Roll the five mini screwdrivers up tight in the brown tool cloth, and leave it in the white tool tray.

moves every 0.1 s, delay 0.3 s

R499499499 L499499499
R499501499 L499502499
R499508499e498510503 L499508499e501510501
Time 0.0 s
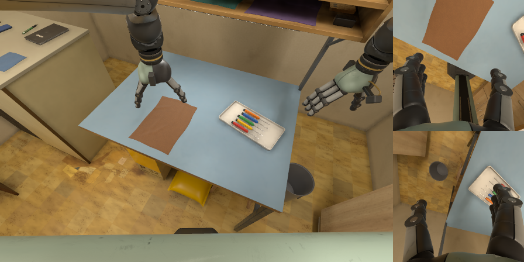C555 R610608348500600501400500500126t500425645i523574647m500574647r477574647e615501278 L470606357499600500600501499126t500576645i523426647m500426647r477426647e415514311

R499516499e498519502 L499516498e501519501
R499522498e499524503 L499523499e501524501
R499525499e500524504 L499526499e501524502
R499523499e499523504 L499523499e501523502
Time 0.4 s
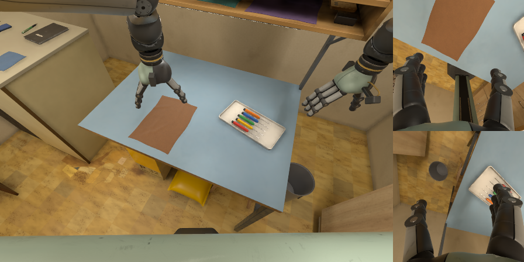C555 R610609348500600501400500500126t500425645i523574647m500574647r477574647e615500279 L470607357499600500600501499126t500576645i523426647m500426647r477426647e415513311

R499519499e498521503 L499520499e501522501
R499517498e498521502 L499519499e501521501
R499518498e498521502 L498519498e501521500
R499514499e498519501 L499514499e502519499
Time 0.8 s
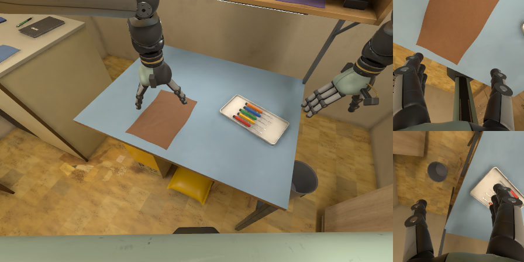C555 R610610348500600500400500500126t500425645i523574647m500574647r477574647e615501279 L470608357499600500600501499126t500576645i523426647m500426647r477426647e415513311

L499506499
hold
hold
hold
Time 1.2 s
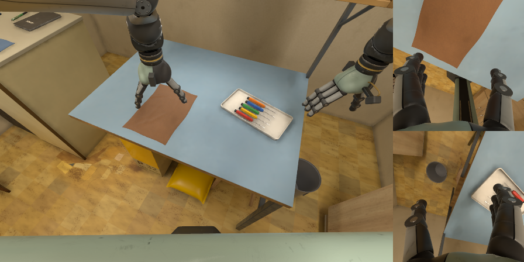C555 R610608348500600501400500500126t500425645i523574647m500574647r477574647e615500278 L470607357499600500600501499126t500576645i523426647m500426647r477426647e415513311

R499500499
hold
Rt500496498i500504498m500504498r500504498
Rt500487492i500514493m500514493r500514493
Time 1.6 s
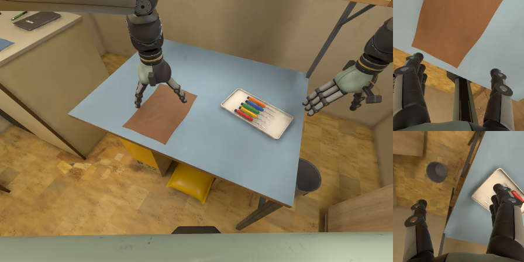C555 R610608348500600501400500500126t500425645i523574647m500574647r477574647e615501279 L470607357499600500600501499126t500576645i523426647m500426647r477426647e415514311

Rt500478485i500523487m500523487r500523487
Rt500476481i500524484m500524484r500524484
Ri500517487m500517487r500517487
hold
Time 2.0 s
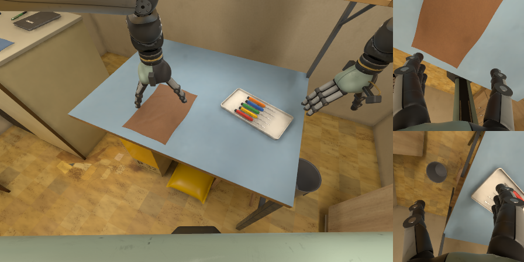C555 R610608348500600500400500500126t500419642i523581643m500581643r477581643e615501279 L470607357499600500600501499126t500576645i523426647m500426647r477426647e415514311

hold
hold
hold
Li500496498r500496498
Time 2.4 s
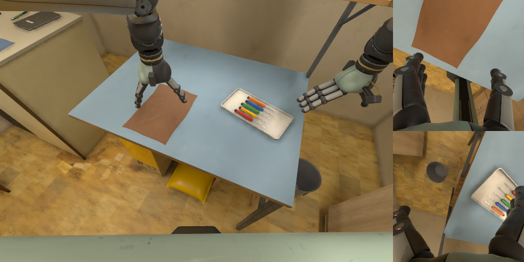C555 R610608348500600500400500500126t500399626i523601630m500601630r477601630e615501279 L470607357499600500600501499126t500576645i523426647m500426647r477426647e415514311

Li500487494r500487494
Li500480490r500480490
Li500477485r500477485
Li500483487r500483487
hold
Li500492493r500492493
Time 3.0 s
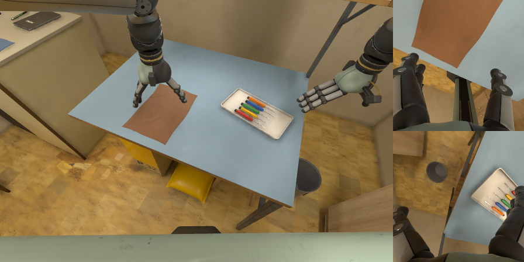C555 R610608348500600500400500500126t500398625i523600630m500600630r477600630e615501279 L470607357499600500600501499126t500576645i523415642m500426647r477415642e415514311

hold
Li500496496r500496496
B501505496
B504514489
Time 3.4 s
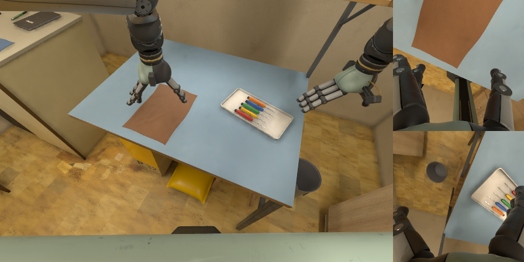C555 R610608348500600500400500500126t500398625i523600630m500600630r477600630e615501279 L470607357499600500600501499126t500576645i523400632m500426647r477400632e415514311

B508525480
B511536473
B514545466
B517552459
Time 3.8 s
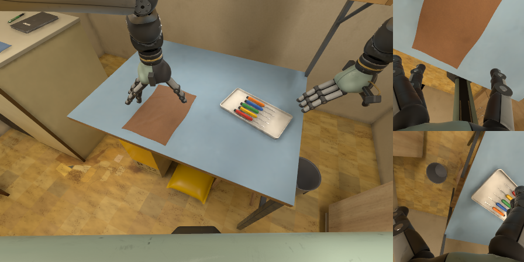C555 R610608349499600501400499500126t500398625i523600630m500600630r477600630e614501280 L470607357499600500600501499126t500576645i523398629m500426647r477398629e414514311

B519557455
B520560453
B521561451
B521562450
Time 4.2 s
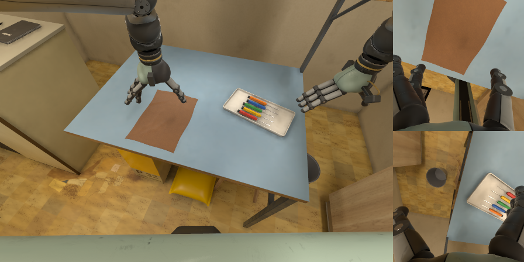C555 R610608349500600500400500500126t500398625i523600630m500600630r477600630e615501279 L470607357499600500600501499126t500576645i523398629m500426647r477398629e415514311

B520560453
L499499499 B518555457
B516548462
B513541468
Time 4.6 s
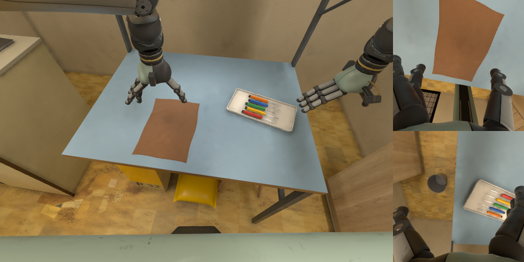C555 R610608348500600500400500500126t500398625i523600630m500600630r477600630e617501280 L470607357499600500600501499126t500576645i523398629m500426647r477398629e417514309

B510531475
B507521483
B503510492
hold
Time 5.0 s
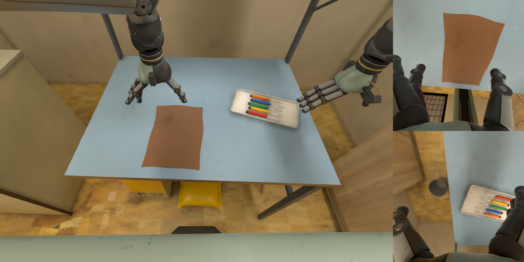C555 R611608348500600500400500500126t500398625i523600630m500600630r477600630e617501279 L471607357499600500600501499126t500576645i523398629m500426647r477398629e417514310

hold
hold
hold
hold
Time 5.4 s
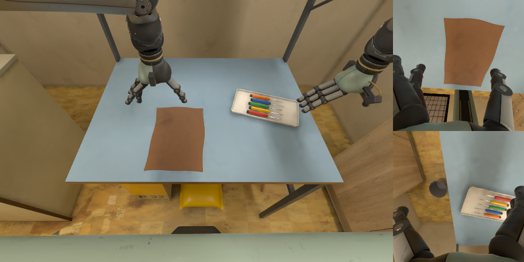C555 R611608348500600500400500500126t500398625i523600630m500600630r477600630e616501278 L471607357499600500600501499126t500576645i523398629m500426647r477398629e416514311

hold
hold
hold
hold
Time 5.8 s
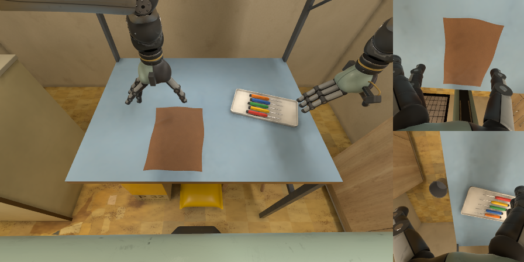C555 R610608348500600500400500500126t500398625i523600630m500600630r477600630e615501278 L470607357499600500600501499126t500576645i523398629m500426647r477398629e415514311

hold
R500498498
R503497497
R505496496501500500500
R507495495502500500500
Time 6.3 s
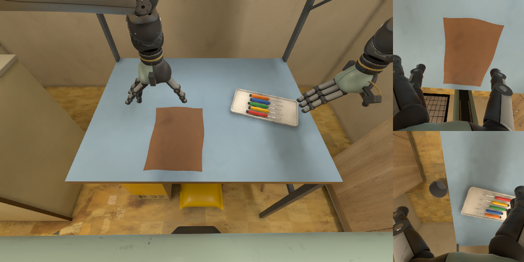C555 R610608348500600500400500500126t500398625i523600630m500600630r477600630e615501279 L470607357499600500600501499126t500576645i523398629m500426647r477398629e415514311

R510494494
R512494492502500500500
R513494491
R514493490502501501500
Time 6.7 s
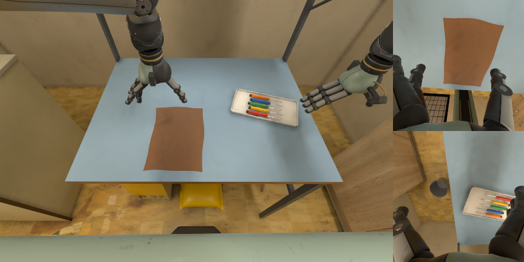C555 R613607347500600502400500500126t500398625i523600630m500600630r477600630e617501276 L470607357499600500600501499126t500576645i523398629m500426647r477398629e415514311

R515493489503501501500
R515494487503500501500
R515495485503499501500
R514497485503499501500
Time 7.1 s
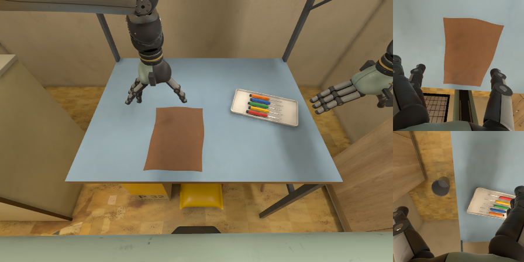C555 R619605344499600504400499500126t500398625i523600630m500600630r477600630e620501270 L470607357499600500600501499126t500576645i523398629m500426647r477398629e415514311

R513498484503499502500
R512500483503499503500
R510502483503498503500
R507504483503497503500
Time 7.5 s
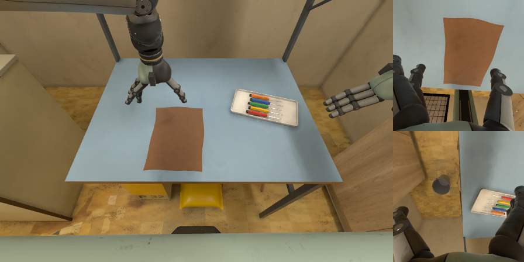C555 R626603338497600509400497500126t500398625i523600630m500600630r477600630e626502260 L470607357499600500600501499126t500576645i523398629m500426647r477398629e415514311

R503506484503496504500
R500508484504496504500e514519479
R496510486504495505500e515524480
R491512488504493505500e513524483
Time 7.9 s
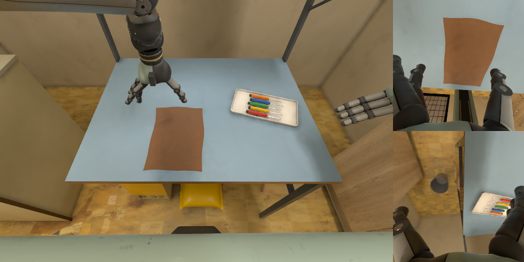C555 R630605332492599514400492496126t500398625i523600630m500600630r477600630e631506250 L470607357499600500600501499126t500576645i523398629m500426647r477398629e415514311

R486514490504492505500e512526486
R481514493505491506500e512529488
R476514495505490506500e511530490
R472513498506489506500e510533493
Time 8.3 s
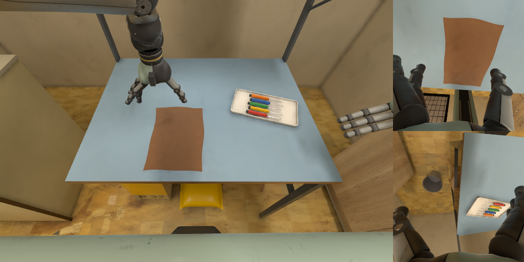C555 R628609326483597519402485487126t500398625i523600630m500600630r477600630e637515240 L470607357499600500600501499126t500576645i523398629m500426647r477398629e415514312

R467513500506487506500e509535498
R463511503506485506500e507533505
R459509505507484505500e506535508
R454507507508483505500e504534512
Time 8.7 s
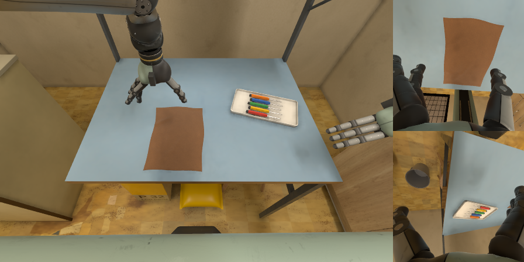C555 R620615325473594523406479474126t500398625i523600630m500600630r477600630e641528235 L470607357499600500600501499126t500576645i523398629m500426647r477398629e415514312

R452503508509482504500e503531515
R450501507509481503500e501529519
R448497508510480502500
R449495506510479501500e498523526
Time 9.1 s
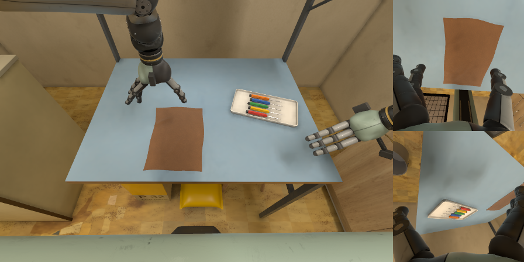C555 R601620328458588524418476448126t500398625i523600630m500600630r477600630e644542237 L470607357499600500600501499126t500576645i523398629m500426647r477398629e415514312

R448492505511478501500e496518529 Le502500501
R450490505511478500500e495512531
R451488503511477498500e492510533
R453488500512477497500e491506536
